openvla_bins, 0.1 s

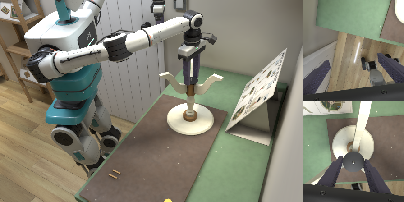R 174 -98 1067, 8 79 61, -66 51 -56, 56. L 52 -366 1344, 8 78 62, -14 63 -77, 128. Base. Camera 1652, -8 -78 -62

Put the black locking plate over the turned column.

128 128 128 128 128 128 92 128 128 128 128 128 128 255 128 128 128
